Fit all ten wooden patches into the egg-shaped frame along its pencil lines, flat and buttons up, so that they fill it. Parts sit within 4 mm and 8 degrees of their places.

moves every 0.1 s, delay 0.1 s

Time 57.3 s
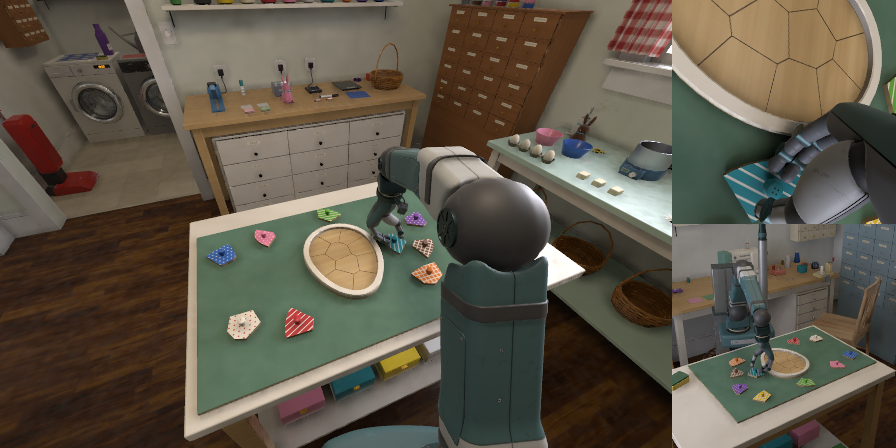C541 R543635392558581497421557524026t515526625i524566625m506567625e544547304

R504500501519547516500i500502501m500499500
R504500500517546519500
R505501500513544520500i500501500
R506502500509540520500
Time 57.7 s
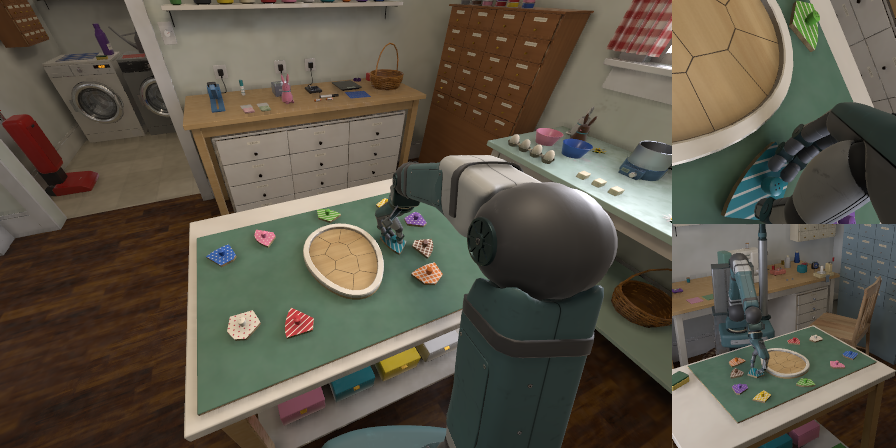C541 R544635392535593490451528583026t515526625i524567626m507568625e546542293

R505502500506531517500
R503501499503522512500
R502501499501512507500
hold
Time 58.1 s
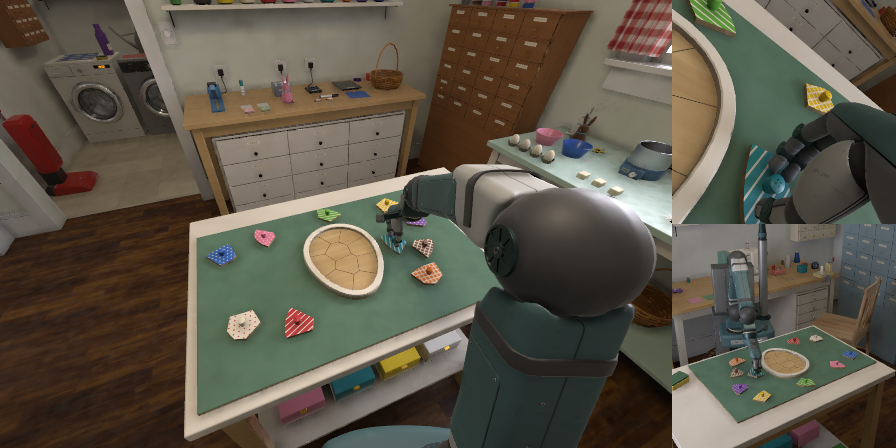C541 R545636392504600491495509599026t515526625i524568625m506567625e547541289

hold
hold
R499499503t500506500i500495500m500495500
R499499505
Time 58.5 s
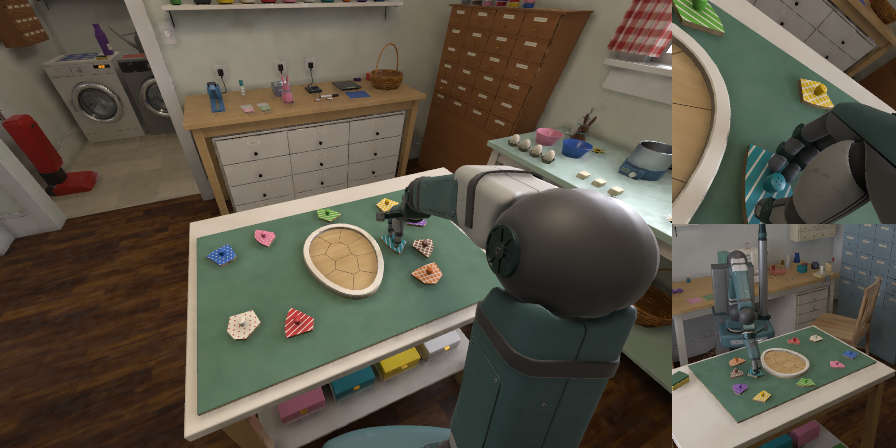C541 R545636392500600491502509600026t515526625i524568625m506567625e547541289

Rt500506500i500495500m500495500
Rt500505500i500495500m500495500
Rt500505500i500495500m500495500
Rt500505500i500495500m500495500
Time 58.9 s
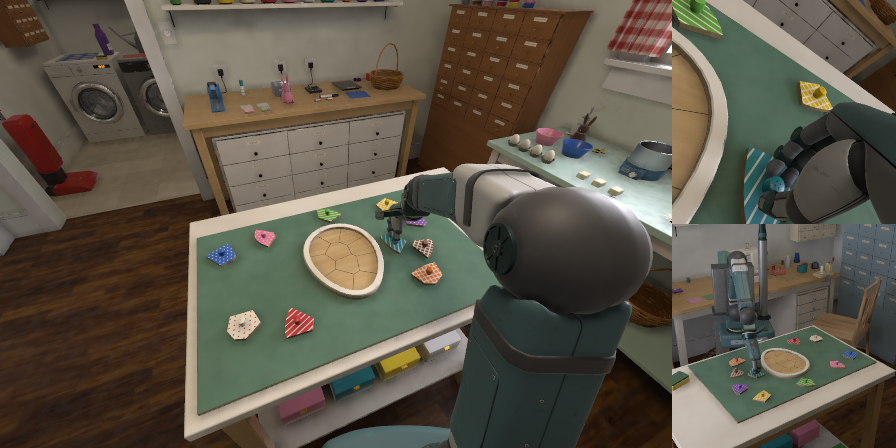C541 R545636393500600491502509600013t515533625i524561626m506561625e547541290

Rt500501500i500494500m500499500
Rt500504499i500498500m500498499
R500501500i499499499
Ri499500499
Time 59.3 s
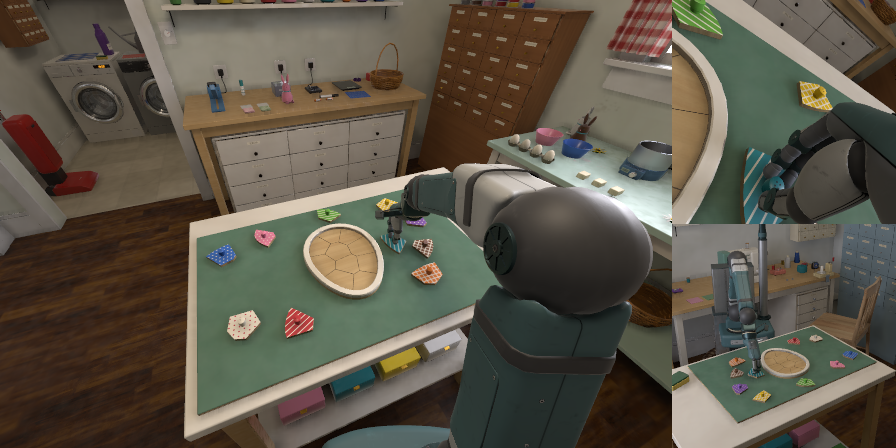C541 R545636393500600491502509600010t515534625i524558626m506559626e547541290

hold
R500499500
R500493500
R498485498500499500500
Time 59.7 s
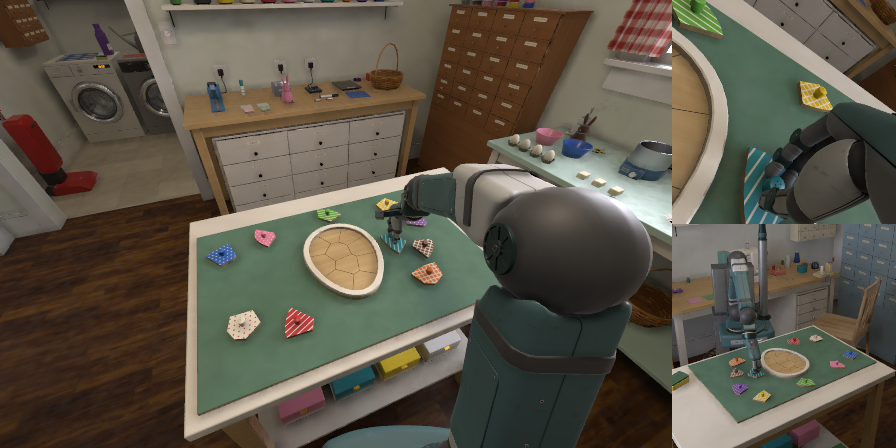C541 R545636393500600491502509600010t515534625i524559626m506560626e547541290

R489478491500497500500
R478476482501494500500
R465483470501491499500
R456492461500488499500
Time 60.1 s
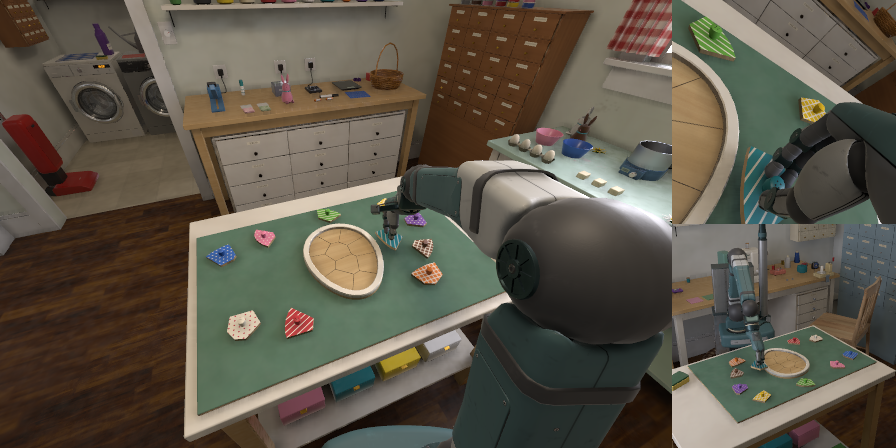C541 R539627388501600492496508600010t515534625i524559626m506560626e546539284

R450498458500485499500
R449499458501484499500
R450500459500484499500
R454500462500486500500
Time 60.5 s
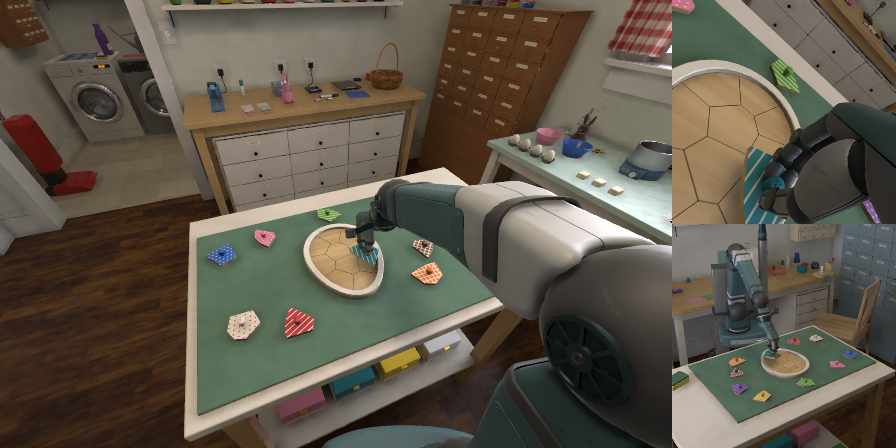C541 R520626371504600494475507597010t515534625i524559626m506560626e545536269

R463501470500489500500
R473500479500492500500
R484500488
R492500495
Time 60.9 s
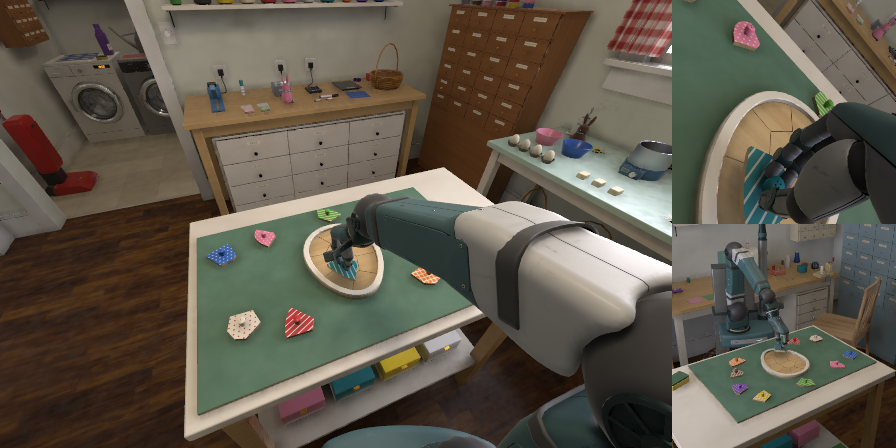C541 R508626361506600495462507592010t515534625i524559626m506560626e547536262

R497500499499500500500
hold
R499500500500500500500
R499501500
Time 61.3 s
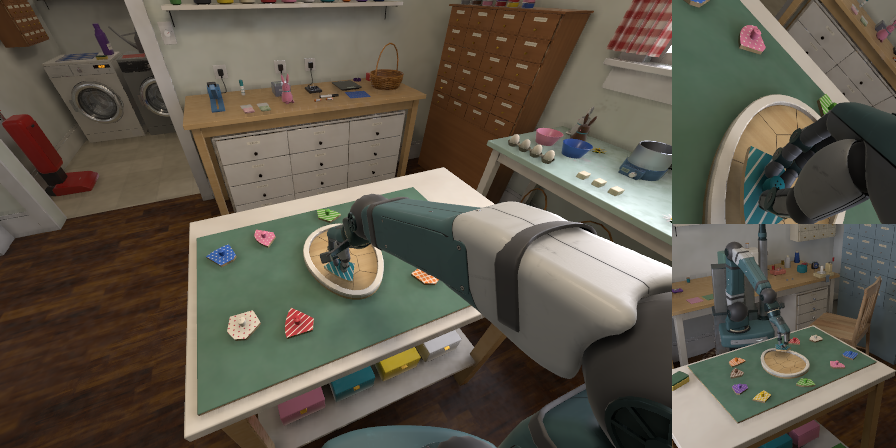C541 R506626360506600494461508592010t515534625i524559626m506560626e547536262

R500507499
R500513499499499499500
R500513500
R500510500
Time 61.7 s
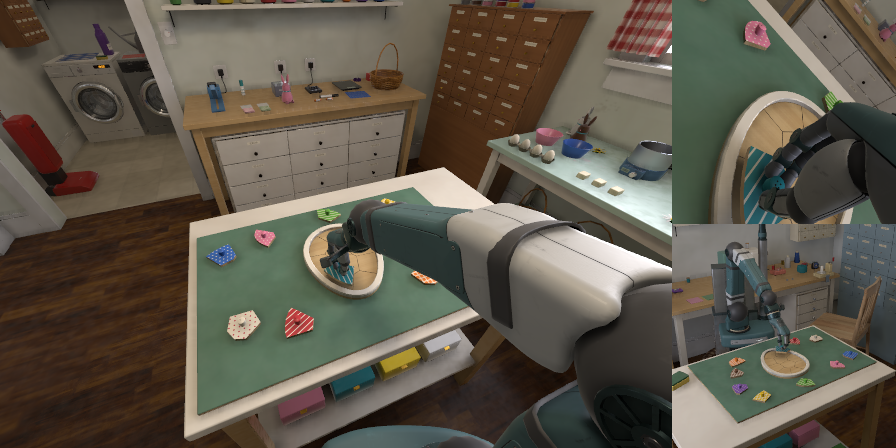C541 R506630359506600494460508591010t515534625i524559626m506560626e546536263

R500508499
R500507499
R500506499
R500505499
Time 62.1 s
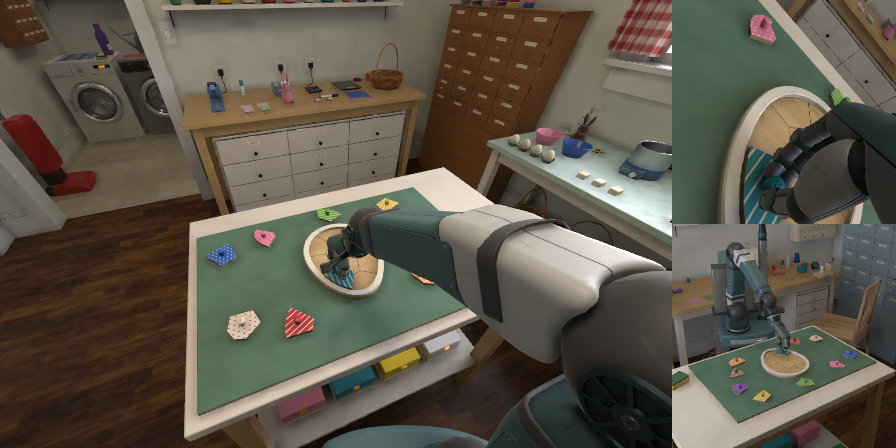C541 R506633359506600494460508591010t515534625i524559626m506560626e546536265

R500503499
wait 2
Rt501502500i500499500m500499500
Rt500499500i500499500m500499500
Rt500498500i500502500m500502500
Rt500496500i500505500m500504500
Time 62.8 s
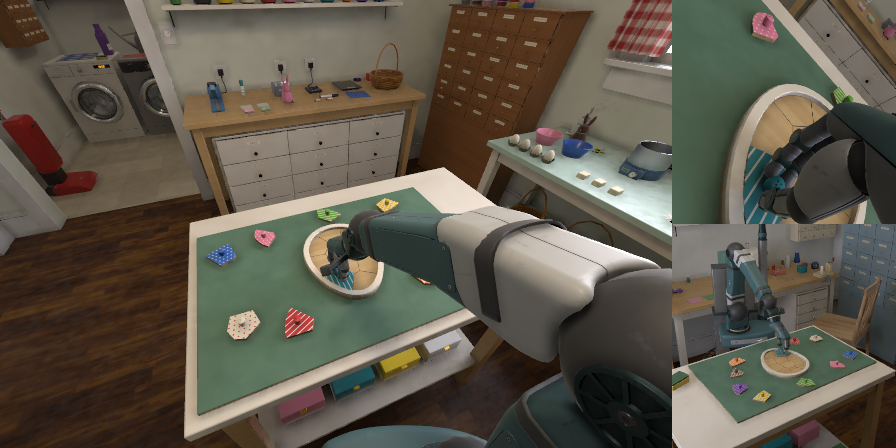C541 R506634359506600494460508591011t515534625i524559626m506560626e545536265

Rt500492500i500509500m500508500
Rt500494500i500506500
Rt500496499m500503499
Rt500499499
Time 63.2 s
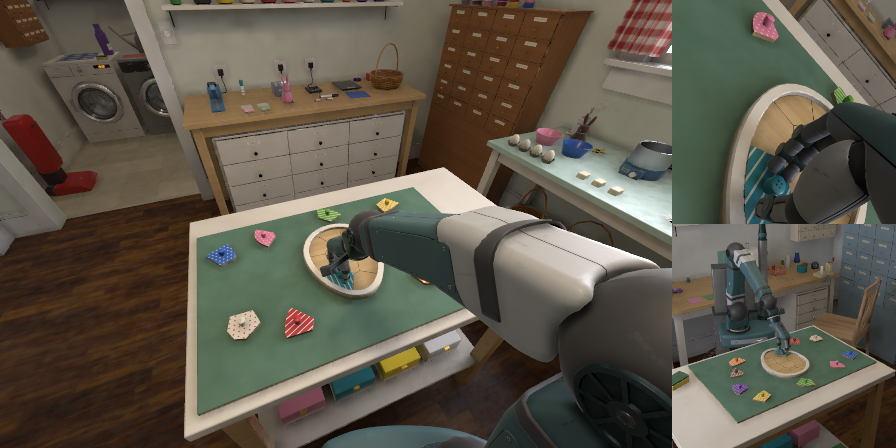C541 R506634359506600494460508591025t515527625i524567626m506567626e545536265

Ri500499500
hold
R500497500
R500491500
R497486503
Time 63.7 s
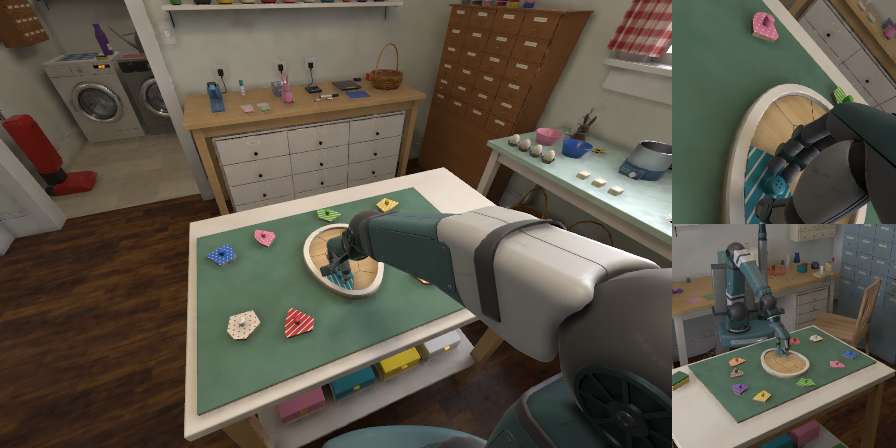C541 R506634359506600494460508591025t515527624i524566626m506567625e545536265

R491484506499499500500
R482487512498497500500
R473492519498496499500
R465496526498495499500
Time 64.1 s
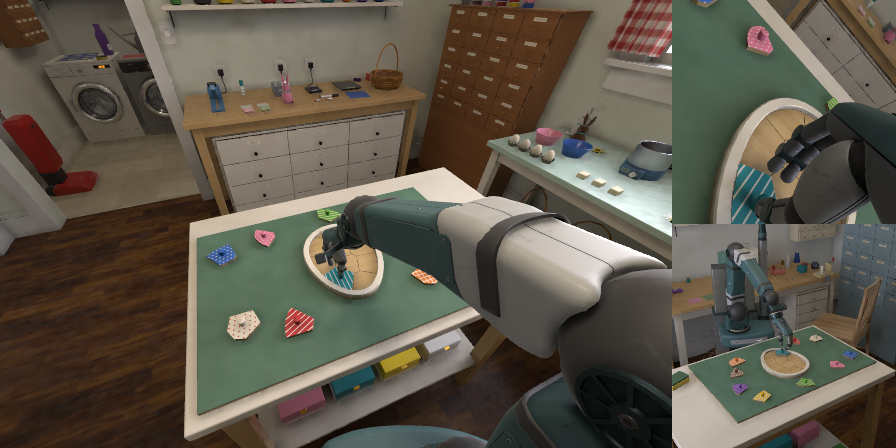C541 R502628361507600493458509590025t515527624i524566626m506567625e545536266

R458498529497495499500
R455499531496495499500
R454501531495496499500
R454501531495497499500
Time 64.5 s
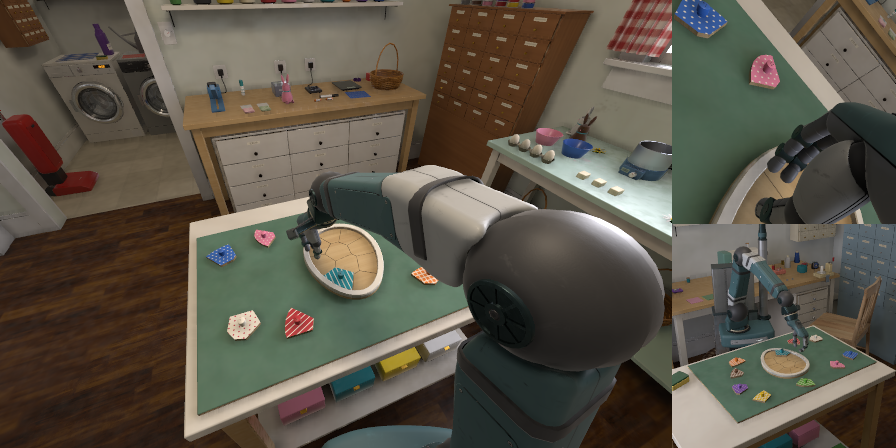C541 R487626373509599488452515587025t515527624i524566626m506567625e536539282

R454500531495497498500
R455500531495497498500
R455500532496497499500
R457502530497498499500
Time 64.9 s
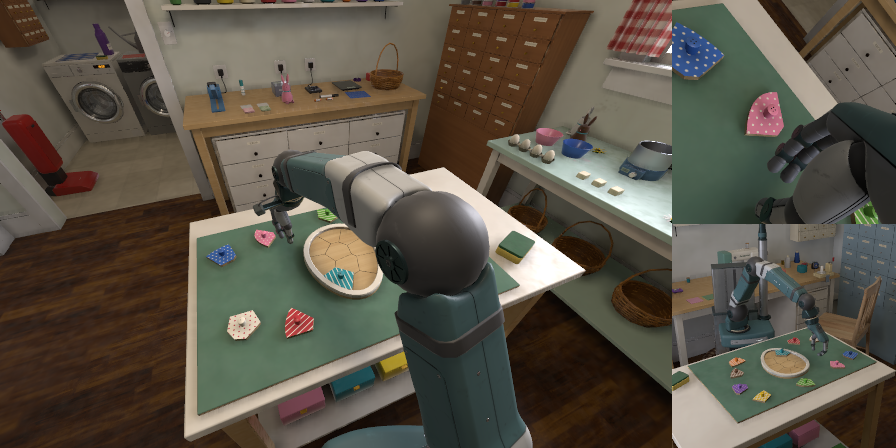C541 R468627386513597481449523583025t515527624i524566626m506567625e524549300

R462503526498498500500
R471506520499498500500
R480510514
R488510508
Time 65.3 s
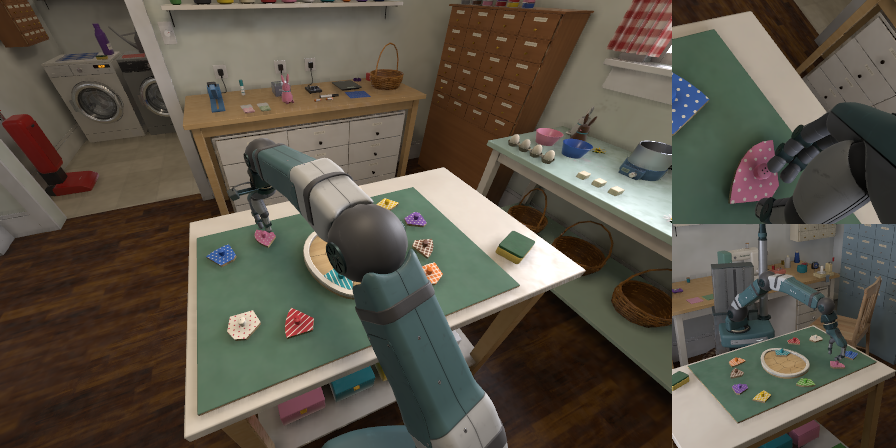C541 R453628397516596477447528580025t515527624i524566626m506567625e512564314

hold
hold
hold
R500500500
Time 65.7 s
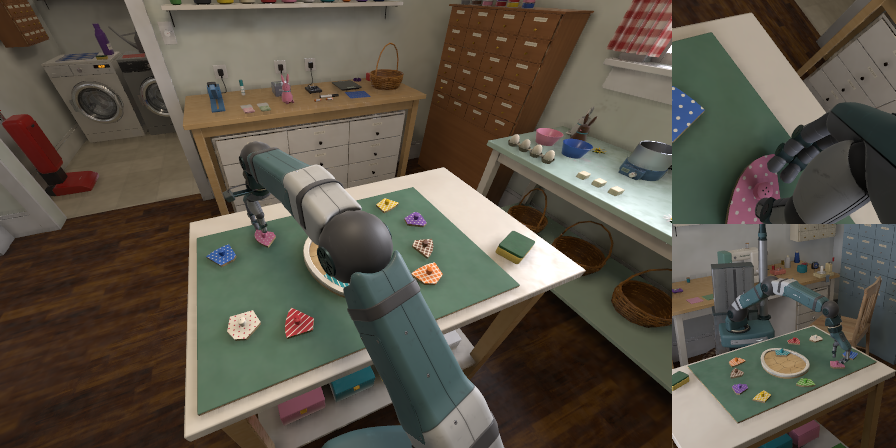C541 R449631399515596477446527580025t515527624i524566626m506567625e510567316

R500501500t500504500i500494499m500496500
R501506499
R501511499t500504500i500494500m500496500
R500513500t500504500i500496500m500496500
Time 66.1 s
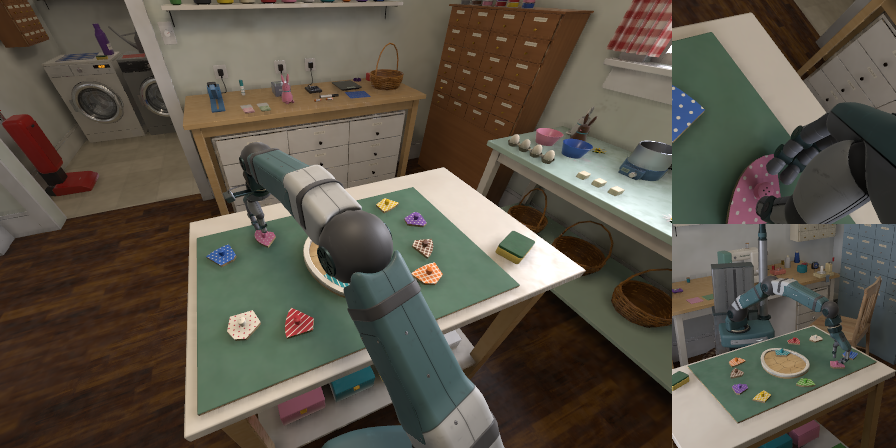C541 R449632398515596477446527580019t515529624i524562625m506564625e510567316

R500511500t500504500i500496500m500496500
R500507500t500504500i500495500m500496500
Rt500499500i500495500m500495500
Rt500502499i499500500m500500499
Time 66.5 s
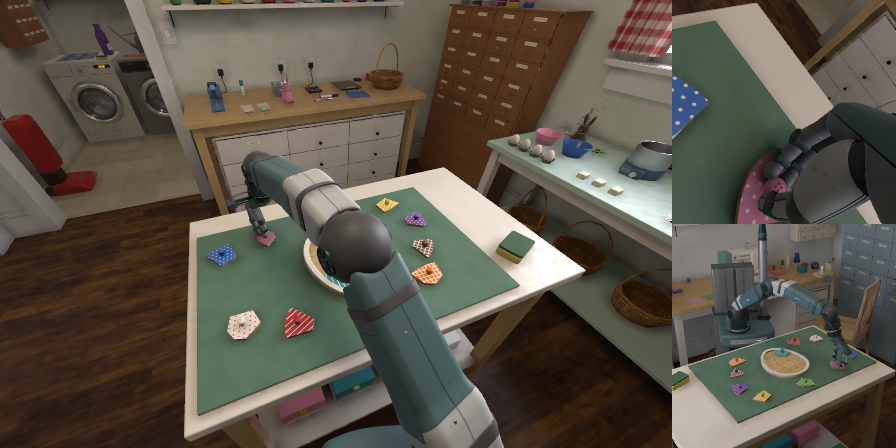C541 R449636398515596477446527580012t515532625i524557625m506560625e510567316

hold
Rt501504499m500502500
Ri500501500
hold
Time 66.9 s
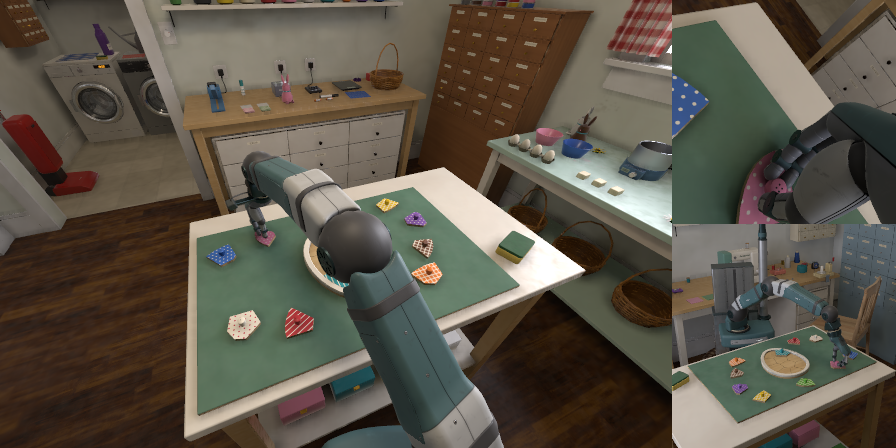C541 R449636398515596477446527580012t515532624i523557625m506561625e510567316

R501500500500499499500
R501497498501494498500
R502495495502489496500
R504494491504479493500
R507496488504469490500t500502500i500498499m500498499
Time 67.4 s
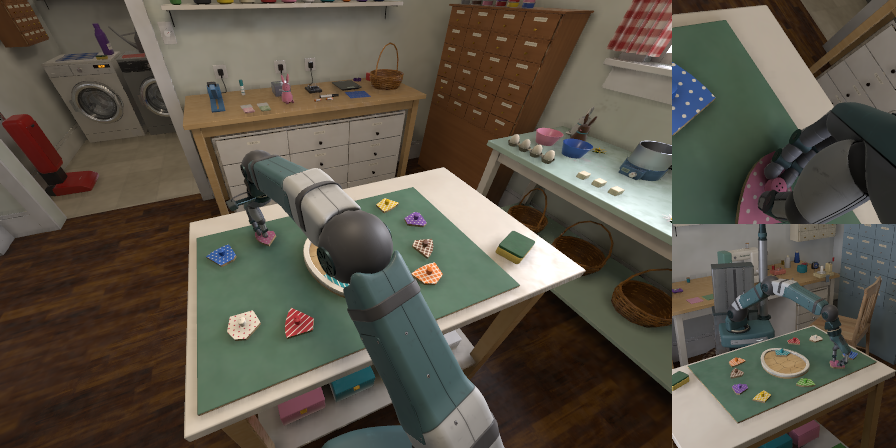C541 R450635398519596480441528576012t515533624i523558626m506561625e510567316

R508496485504462487500
R509495484502458485500
R510496483499456484500i500499500
R511496483497456484500
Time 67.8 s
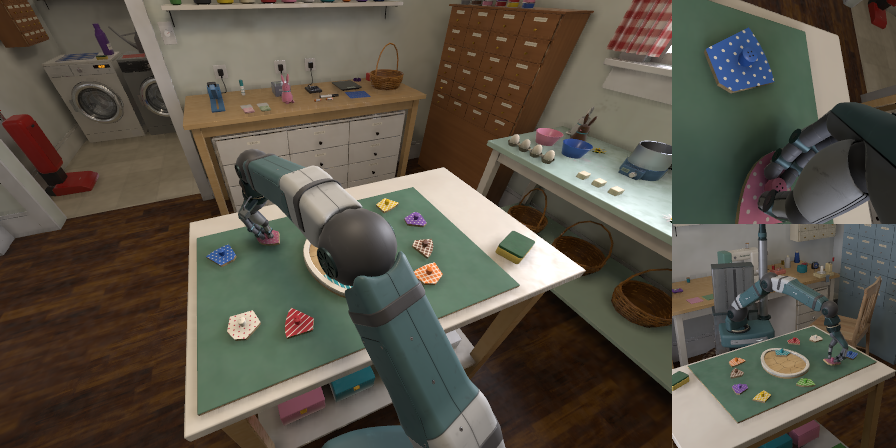C541 R454633393541591501416537540011t515533624i524557625m507560625e510564313

R511496483494456484500
R512496484492456485500
R513499485489457486500
R514500485488458488500
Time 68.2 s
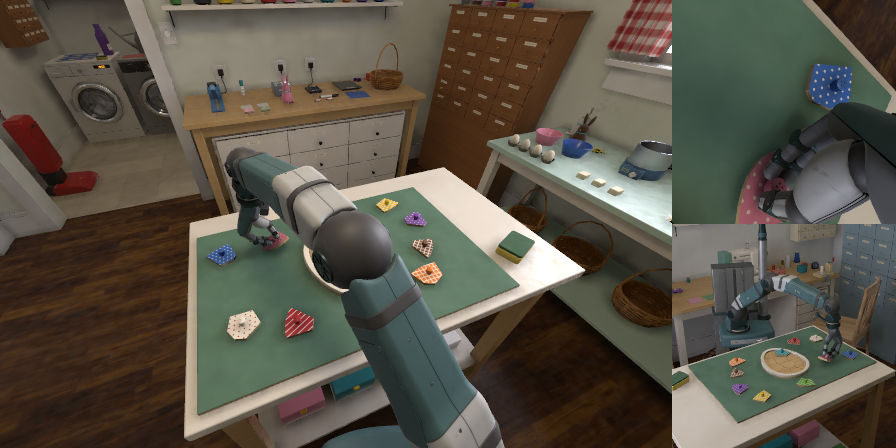C541 R459632387551582526420556481011t515533624i524557625m507560625e508564312

R513501486487461491500
R511502488488466493500
R508505493490476495500
R506507497494487497500
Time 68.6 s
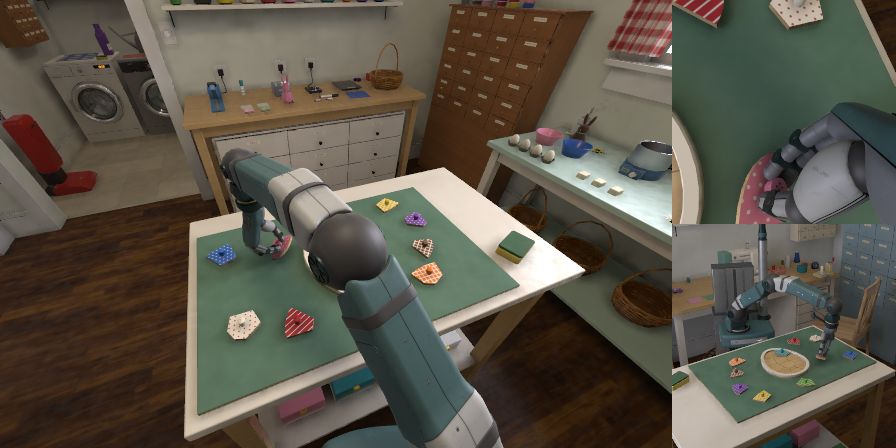C541 R464632382544581540452558434011t515533624i524557625m507560625e507565312

R505507500497494499500
R505507501
R504507502
R503507502500501500500
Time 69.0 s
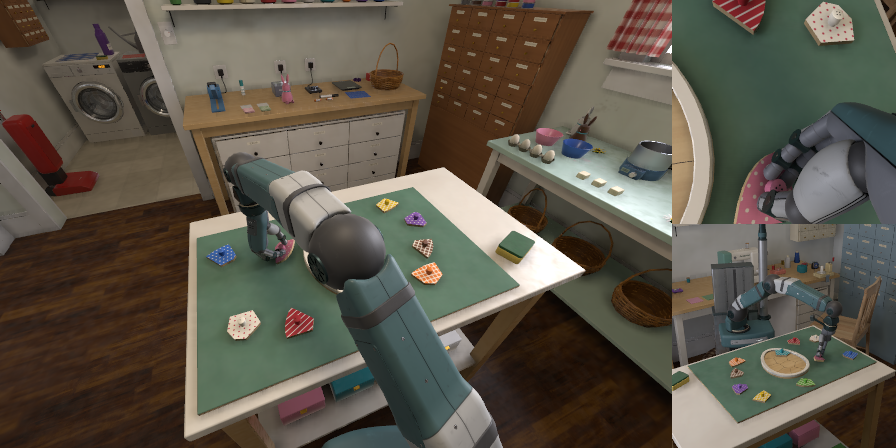C541 R466635381540582541463555425011t515532625i524557625m506560625e507566313

hold
R500503501t498504499i500501500m500501501
hold
hold
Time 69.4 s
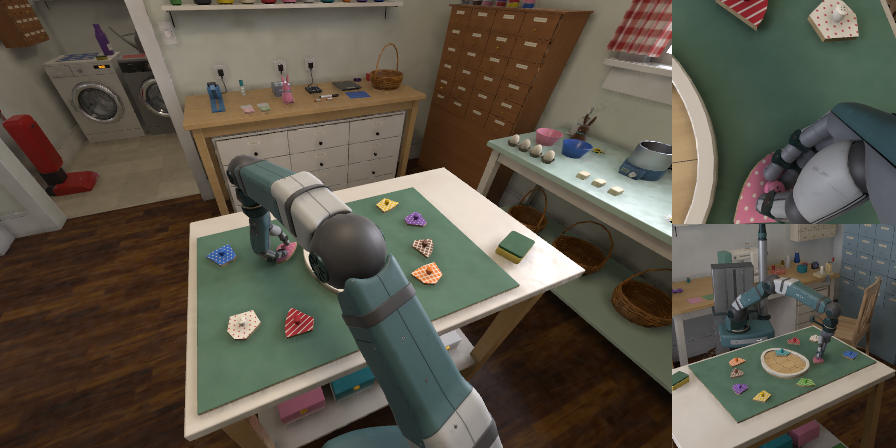C541 R467636382540582540462555426012t516531625i524556625m506558624e507567314

Rt499503499
R500501500501501500500t500501500m500501500
R499499499504508502500t500499500i500501500
R497497499508517504500t500497500i500503500m500504500
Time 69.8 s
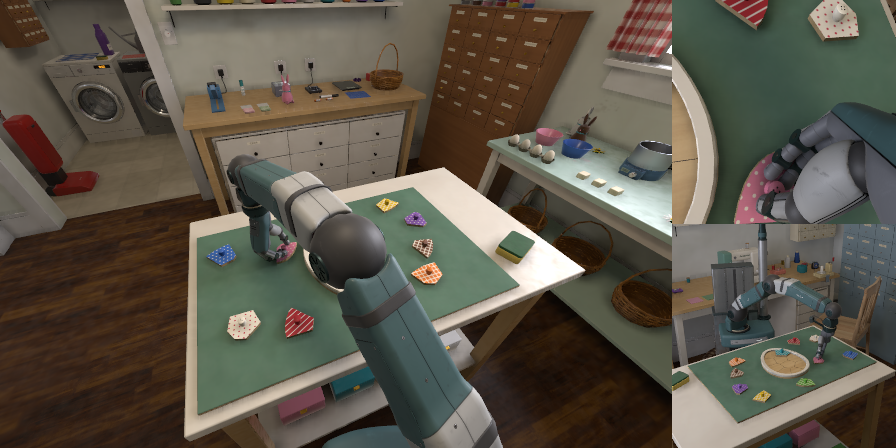C541 R467636382540582541462555426013t515530625i524557625m506558624e507566314

R497497500513528507500t500495500i500505500m500506500
R497498501516536511500i500509500m500506500
R499499502516543515500m500505501
R500498503515546519500t500500499
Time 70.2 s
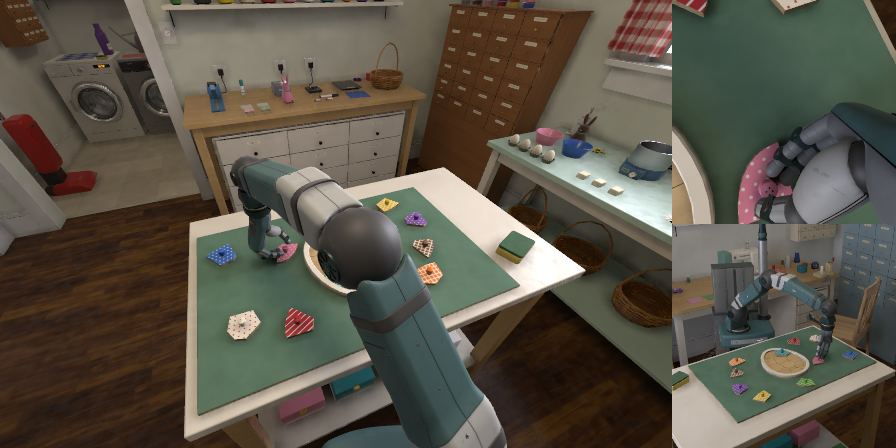C541 R466635382547580538434560455022t515526625i524562625m506564624e511559308

R500498504513547521500
R501498503509547523500i500502501
R502499503506547525500
R504500504502547526500
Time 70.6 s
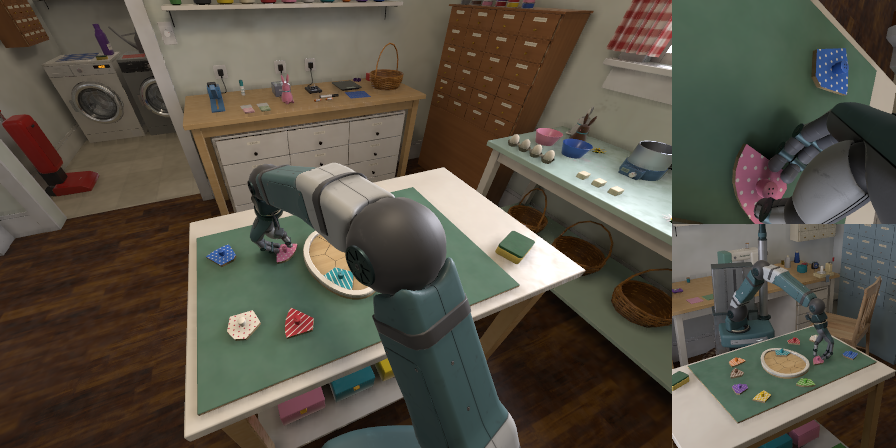C541 R466635383543588521410539519026t515526624i524567625m506567625e519551300

R505501504498544524500
R504502503495540522500
R504502502495532517500
R504502501495523512500
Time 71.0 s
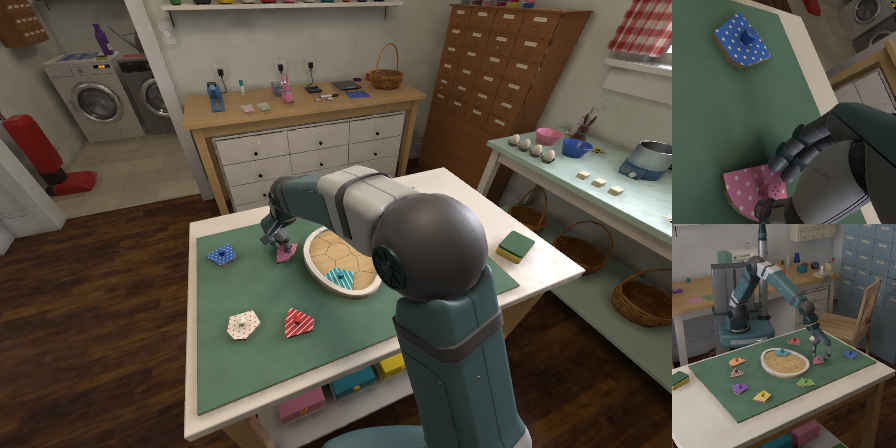C541 R467635383517599500432512572026t515526624i524568626m506567625e525546296

R502501501497512506500
hold
hold
R501500500500500500500t500504500i500494499m500496500
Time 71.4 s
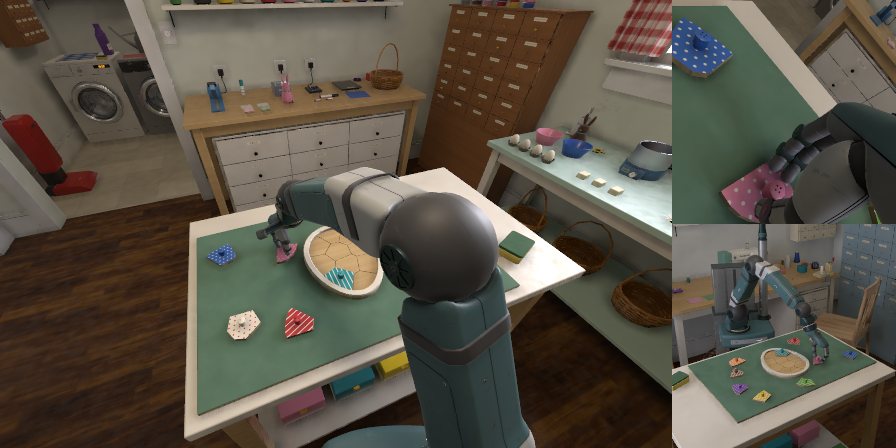C541 R467636383505600493448509585026t515526624i524568626m506567625e526546296

R501500501
Rt500504500i500494500m500496500
Rt500504500i500496500m500496500
Ri500496500m500496500
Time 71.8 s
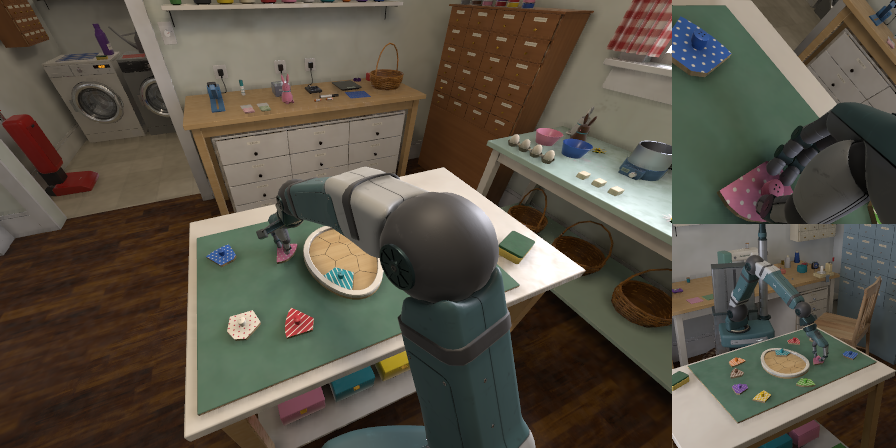C541 R468636384505600493448509585018t515530624i524562625m506563625e526546296

Rt500504500i500495500m500496500
Rt500504500i500496500m500496500
Rt500499500i500495500m500496500
Rt500502499i500499499m500499499
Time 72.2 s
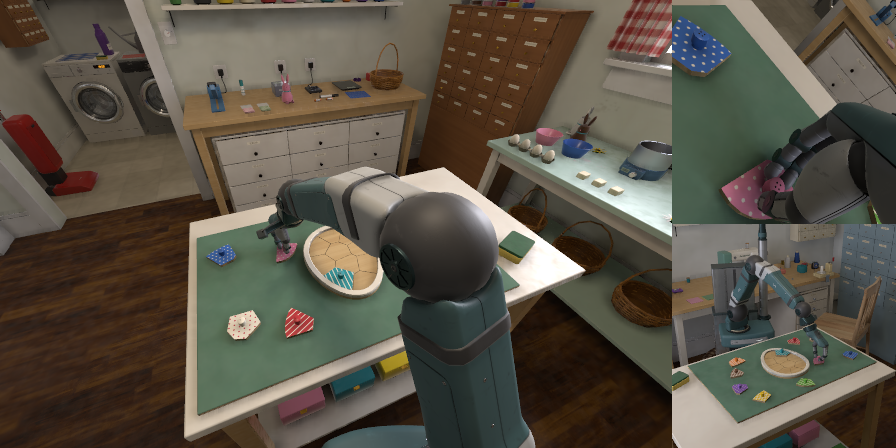C541 R468636384505600493448509585011t515533624i524558626m506559625e526546296

Rt500503499m500500499
hold
R501499500
R501493500
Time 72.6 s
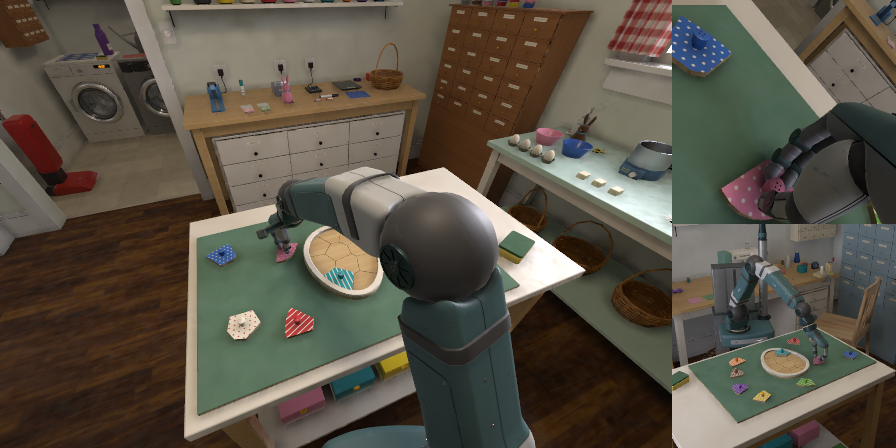C541 R468636384505600493448509585011t515533624i524557625m506559625e526546296

R502486499
R509480495500501500500
R519478491500502500500
R534482484500504500500
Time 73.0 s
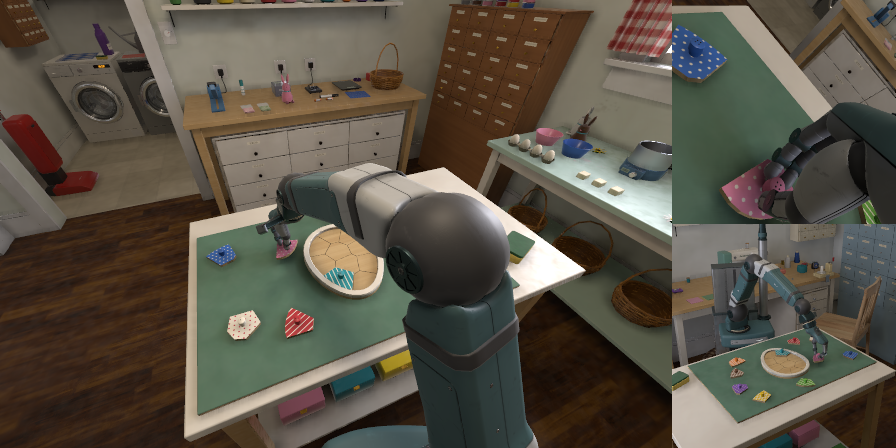C541 R469631383505600493448509585011t515533624i524558625m506559625e528544293

R546489478501505499500
R553496475501505499500
R555499474501506498500
R556500475501507498500
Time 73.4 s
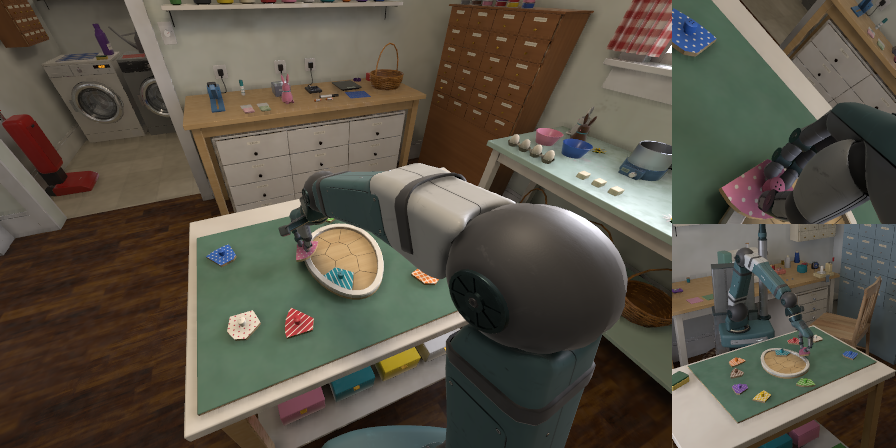C541 R486626375504600494454507588011t515533624i524558625m506559625e537539281

R557500475500508498500
R553500476500508498500
R547500479500508499500
R538500484500507499500
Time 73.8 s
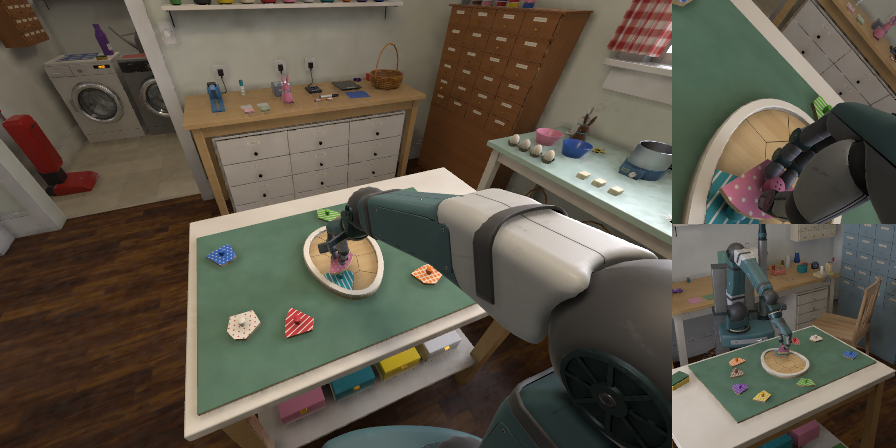C541 R508626364505600495464507593011t515533624i524558625m506559625e546536265

R528500490500505499500
R516501495
R507500499
hold
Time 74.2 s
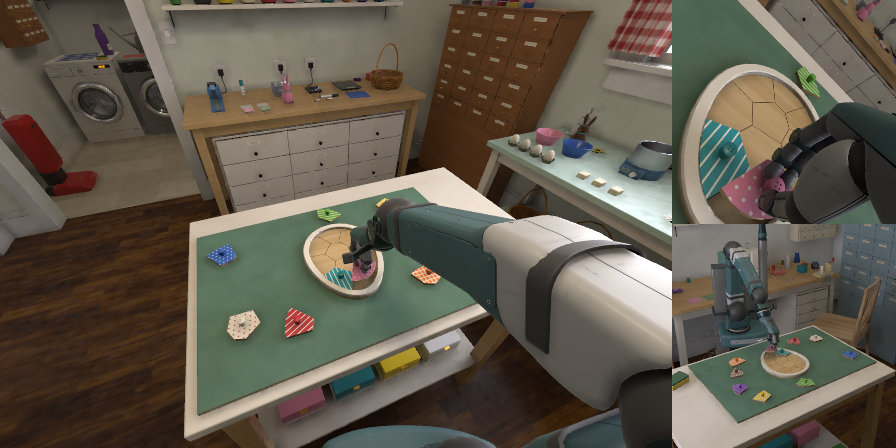C541 R519626359506600495471506595011t515533624i524558625m506559625e548536257

hold
hold
hold
R501507500499501500500
R501513500499502501500
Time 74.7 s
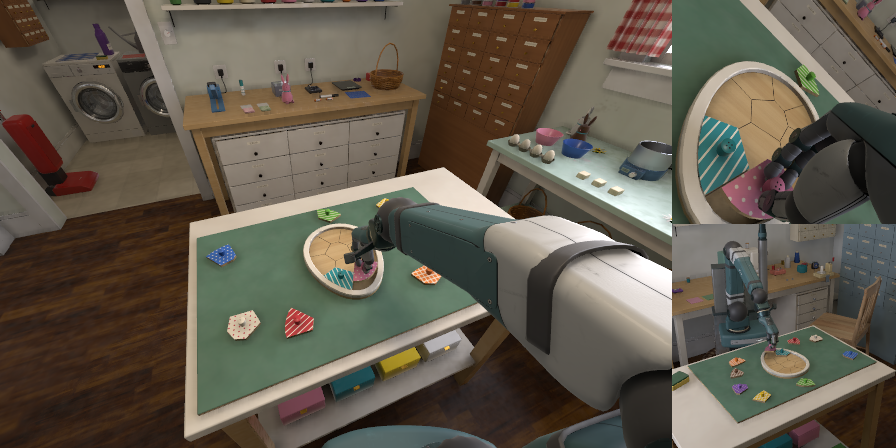C541 R520626359506600495471507595011t515533624i524558625m506559625e548536257

R500514500499502501500
R500511500
R500509499
R500507499
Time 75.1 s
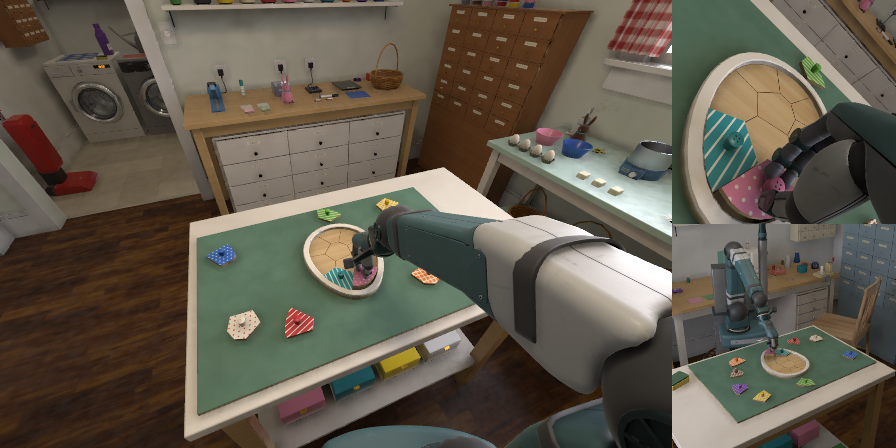C541 R520631359505600493473508596011t515533624i524558625m506559625e547536259

R501506499
R501505499
hold
R500501500
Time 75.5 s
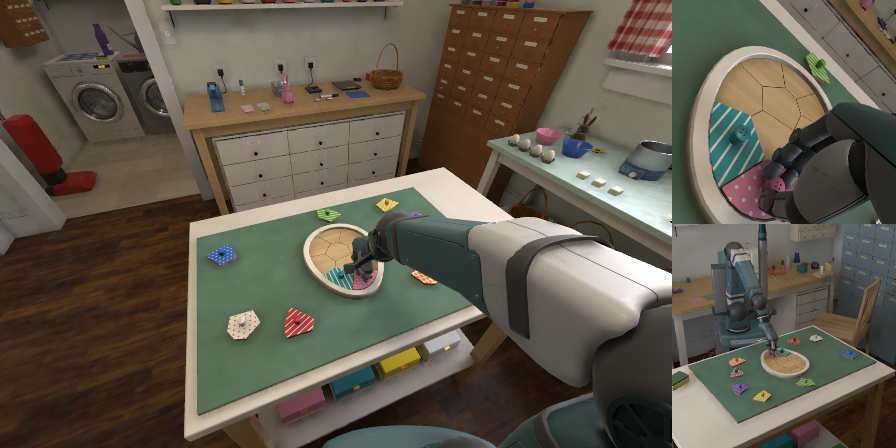C541 R520634359505600493473508596011t515533624i524558625m506559625e547536260

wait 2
Rt501501500
hold
Rt500499500i500501500m500501500
Rt500497500i500504500m500504500
Rt500495500i500506500m500506500
Rt500495500i500507500m500506500
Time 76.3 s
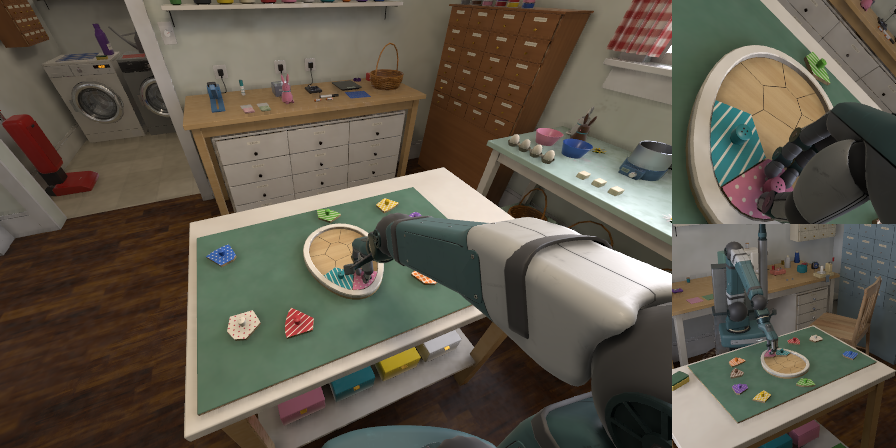C541 R520634358505600493473508596015t515531624i524560625m506561625e547536261

Rt500497500
hold
R500499500
R500493500
